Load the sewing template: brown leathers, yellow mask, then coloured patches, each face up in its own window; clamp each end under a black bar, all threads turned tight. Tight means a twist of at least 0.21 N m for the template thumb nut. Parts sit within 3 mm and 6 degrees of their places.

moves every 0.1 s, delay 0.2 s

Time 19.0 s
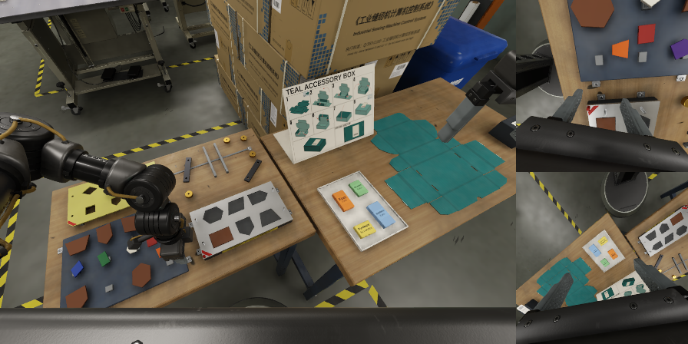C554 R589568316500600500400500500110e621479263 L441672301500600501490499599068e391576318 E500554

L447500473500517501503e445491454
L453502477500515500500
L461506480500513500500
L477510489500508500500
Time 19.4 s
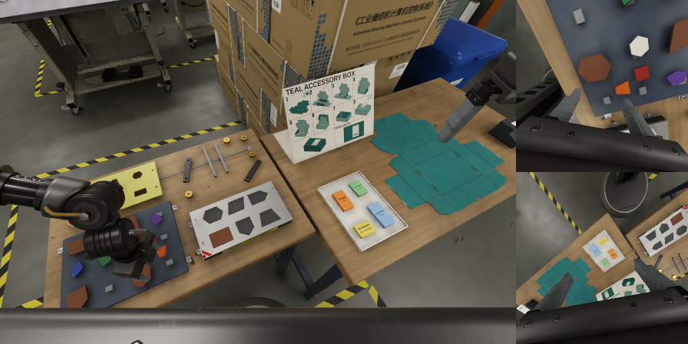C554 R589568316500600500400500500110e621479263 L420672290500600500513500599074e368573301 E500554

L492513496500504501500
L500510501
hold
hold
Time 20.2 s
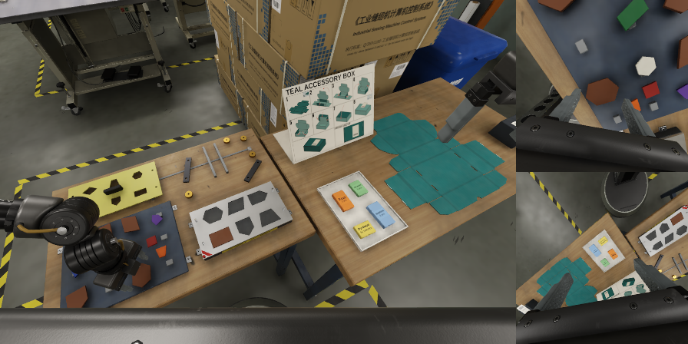C554 R589568316500600500400500500110e621479263 L411677286500600500523500597074e358575289 E500554

L500516500
L500519499
L500516499
L500509499
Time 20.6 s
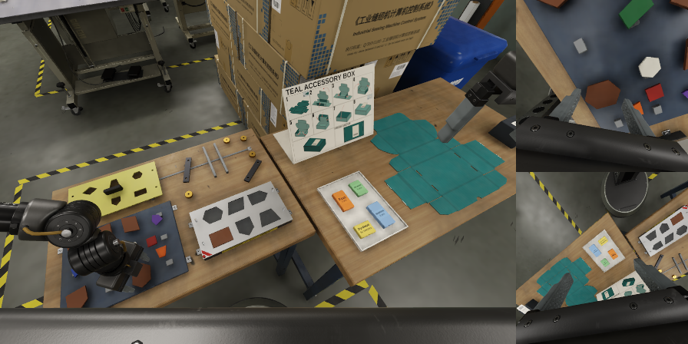C554 R589568316500600500400500500110e621479263 L411681286499600500523500597074e358576288 E500554

L500503500
hold
L500500500500500499482
hold
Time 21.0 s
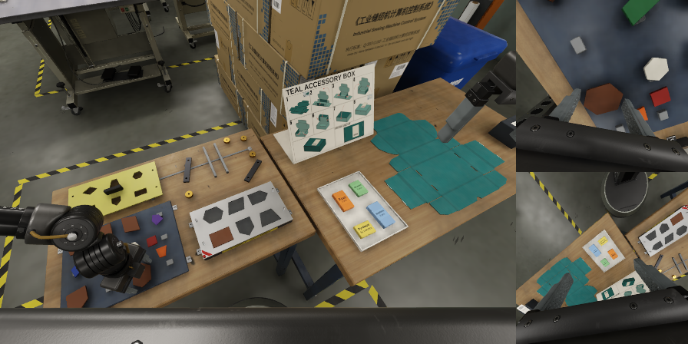C554 R589568316500600500400500500110e621479263 L411684286500600500523500597074e359579288 E500554

L500500500
hold
hold
hold
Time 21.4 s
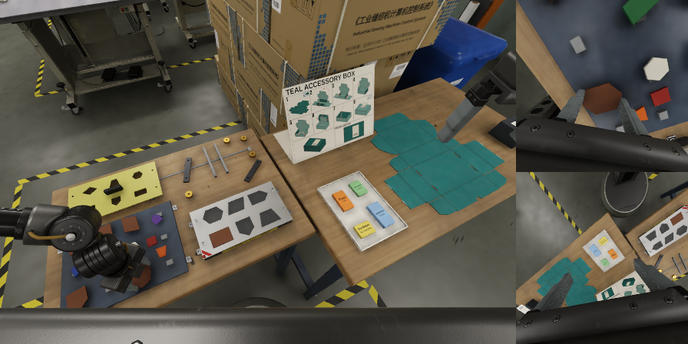C554 R589568316500600500400500500110e621479263 L411684286500600500523500597060e358579287 E500554

L500492500
L502484502500503500500
L512482512500513500500e513489522
L525486524500523501500e526494538
L536490536500531501500e539496548
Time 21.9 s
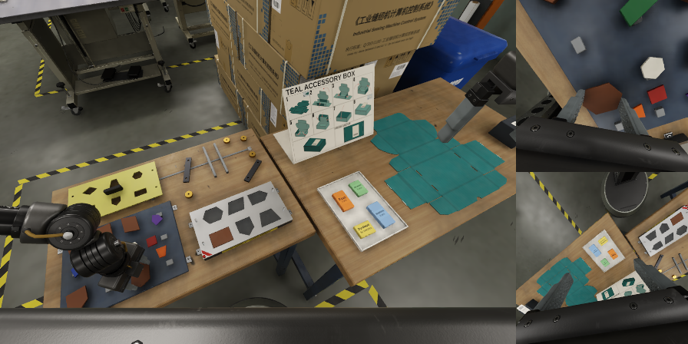C554 R589568316500600500400500500110e621479263 L412681286501600500524500597060e358577287 E500554

L542492542499534501500
L545493544499536500500
L545493544500536500500
L544494543501536500500
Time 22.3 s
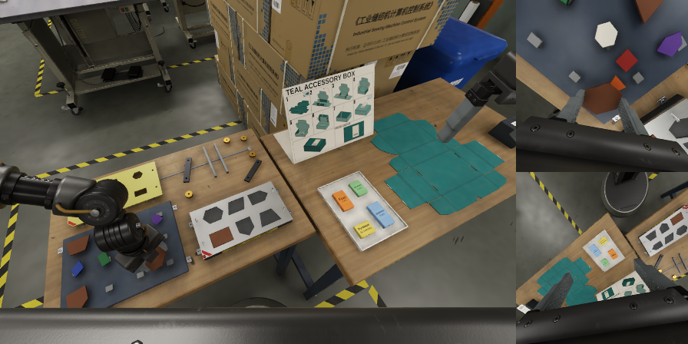C554 R589568316500600500400500500110e621479263 L424676299500600500559500581060e371575304 E500554

L543495543501535500500
L544497543500535500500e548489528
L543499544500535500500
L539506539500533500500
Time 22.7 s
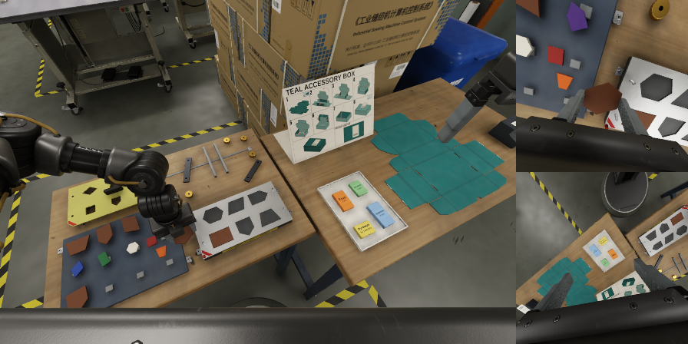C554 R589568316500600500400500500110e621479263 L442674317500600500591500542060e390573318 E500554

L532512531500528500500
L519516519500520499500
L507516508501511499500
L500511501
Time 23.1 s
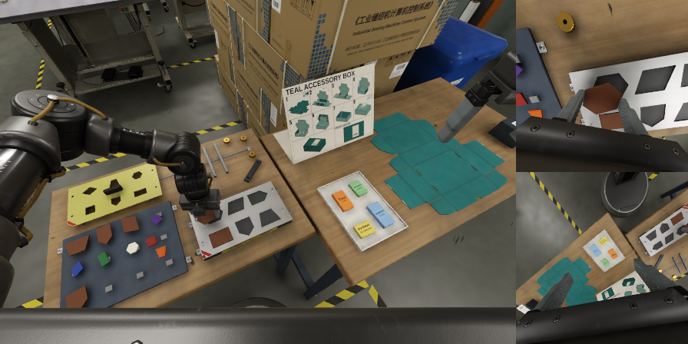C554 R589568316500600500400500500110e620479263 L457676332499600499600501498060e408571326 E500554

L499505499501501500500
hold
hold
hold
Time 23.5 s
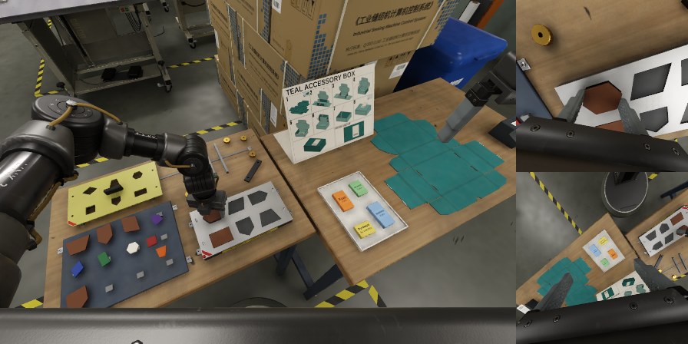C554 R589568316500600500400500500110e621479263 L460681335500600500599500488060e412574326 E500554

L499502500
L499505500499500500510
L499504500499500500509
hold
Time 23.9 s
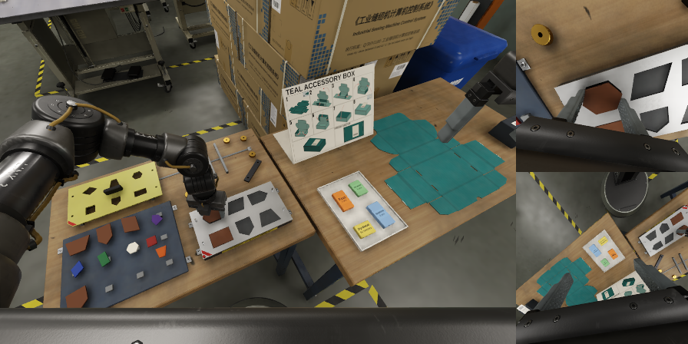C554 R589568316500600500400500500110e621479263 L459681335500600500599500488060e411574326 E500554

hold
hold
L500500500
hold
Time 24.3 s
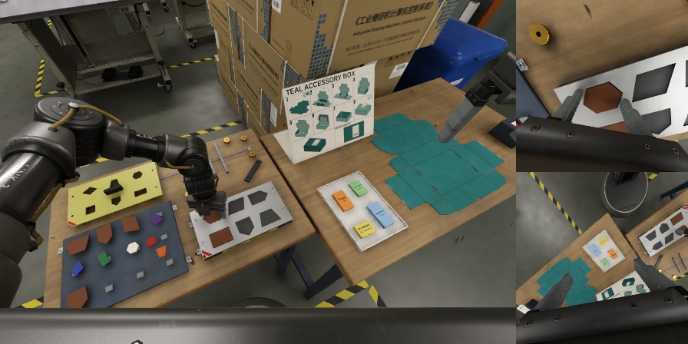C554 R589568316500600500400500500110e621479263 L459682335500600499599500488069e412575326 E500554

hold
L500492500
L498483500500499500497
L485476498500494500500
L468477496500489500497
L451484495500486500500
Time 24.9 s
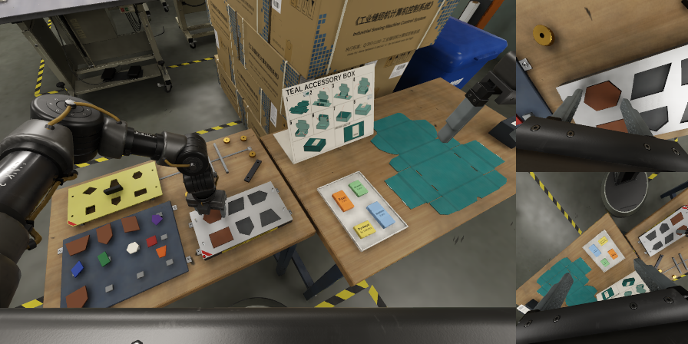C554 R589568316500600500400500500110e621479263 L459679335500600500599500489069e411573326 E500554

L440493493500484499500e447489480
L436498492500484499500
L434499492500484500496
L436499493500484500500
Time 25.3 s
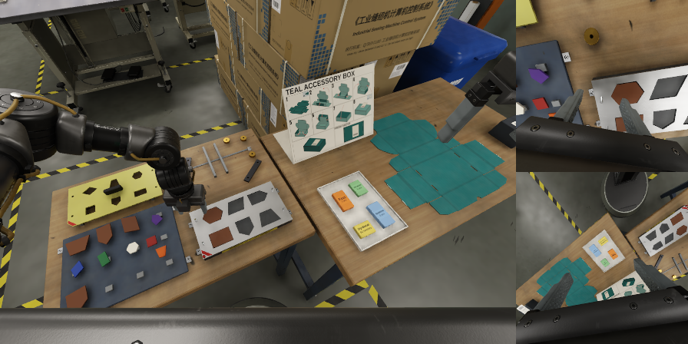C554 R589568316500600500400500500110e621479263 L442672333500600500600500507066e394567322 E500554

L436499493500484500500
L436499493500484500500
L436500493500484501497e463492465
L441502493500484501500e470494468
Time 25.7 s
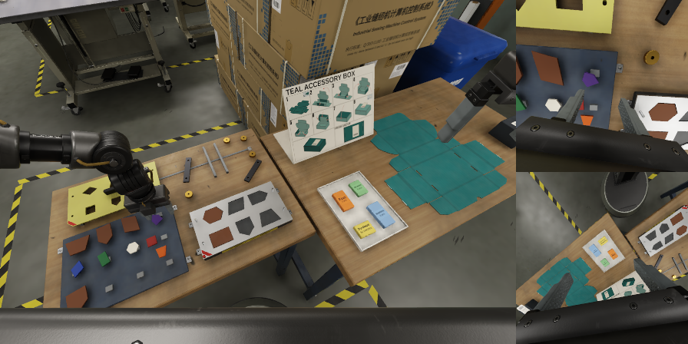C554 R589568316500600500400500500110e621479263 L416672330501600500596499529062e372564308 E500554

L451505494500486500500e478498474
L470510497500491500500
L489514499
L500510500
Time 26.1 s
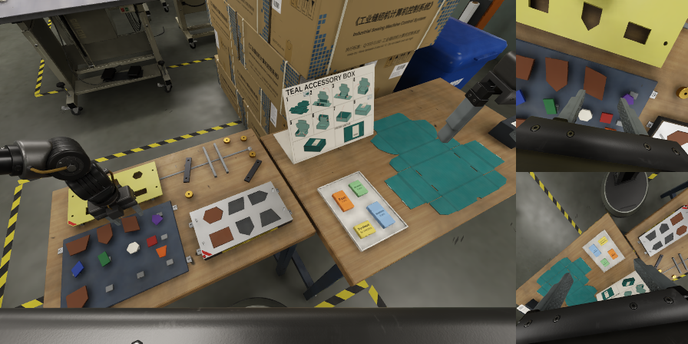C554 R589568316500600500400500500110e621479263 L393673327500600500587500549059e359563295 E500554

L501505500
hold
hold
hold
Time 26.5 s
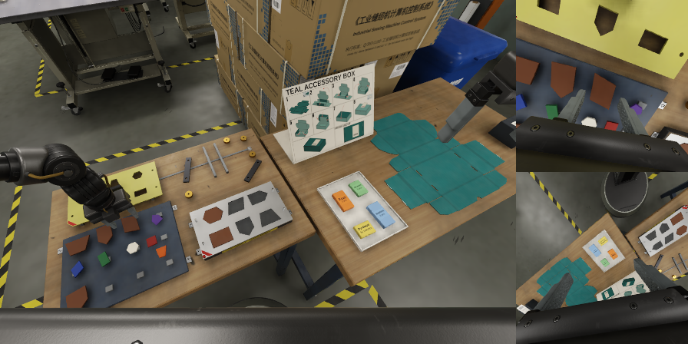C554 R589568316500600500400500500110e621479263 L389677327500600500586500552059e359565294 E500554

L501508500
L501516500
L501519499
L500516500500499500500
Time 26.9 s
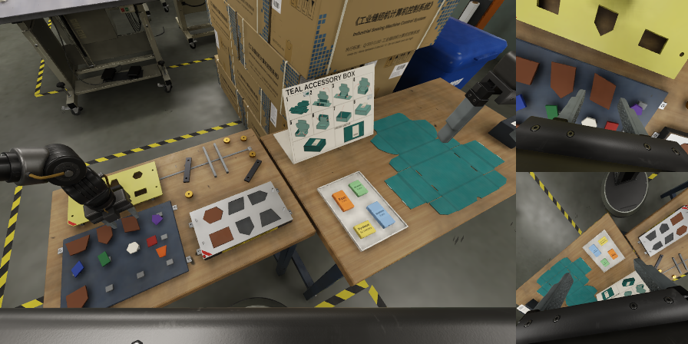C554 R589568316500600500400500500110e621479263 L390678327500600500586500552059e359565294 E500554

L500510500
hold
hold
L500500499500500500482
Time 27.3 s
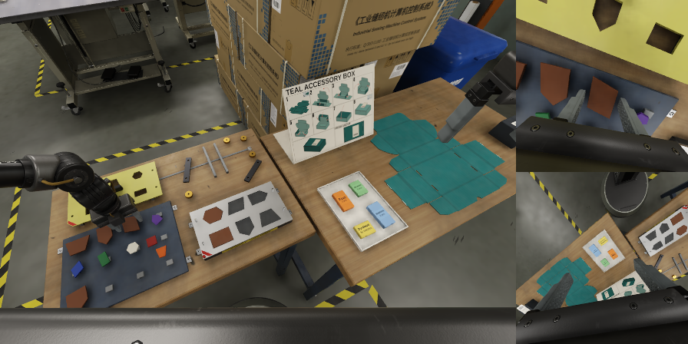C554 R589568316500600500400500500110e621479263 L390684327500600500585500552059e361569295 E500554

hold
hold
hold
hold
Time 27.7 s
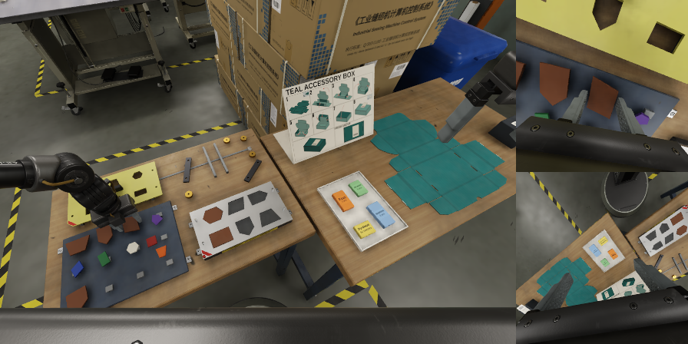C554 R589568316500600500400500500110e621479263 L390684326500600500585500552045e361569295 E500554

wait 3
L500492500
L503485501500503500500
L516483503500511500500
L532486506500519500500
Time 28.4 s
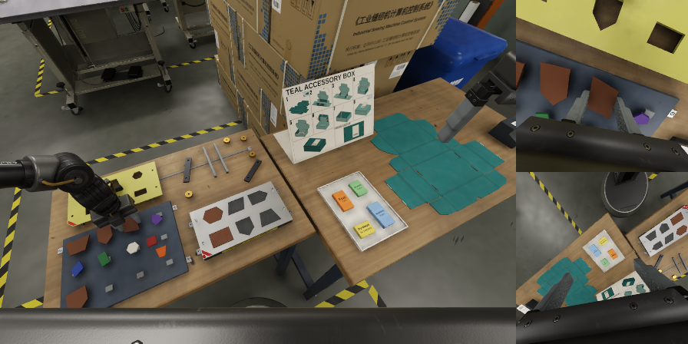C554 R589568316500600500400500500110e621479263 L390683326500600500585500552045e361569295 E500554

L547489509500526500500e525495529
L555492511500529500500e533496535
L559493511500531500500
L560493511500531500500
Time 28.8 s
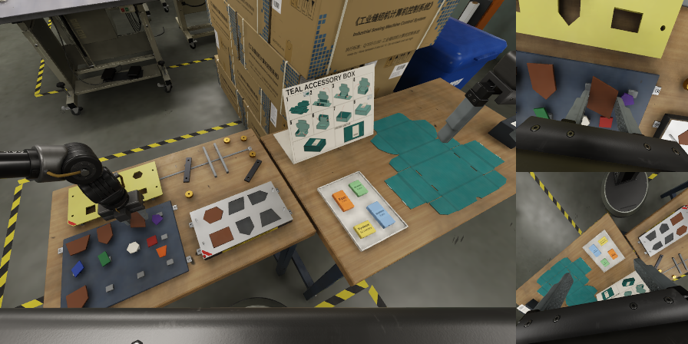C554 R589568316500600500400500500110e621479263 L401678329500600500595500531045e365566301 E500554

L560493511500531500500
L559494511500531500500
L560496511500531500500e551498529
L561497511500531500500e556499527
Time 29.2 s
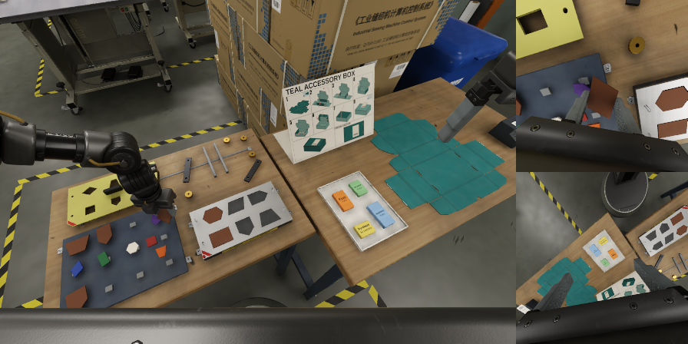C554 R589568316500600500400500500110e621479263 L425675333500600500599500488045e381565315 E500554

L560500511500530500500e557499523
L559502511500530500500
L559505511500530500500
L558507510500530499500
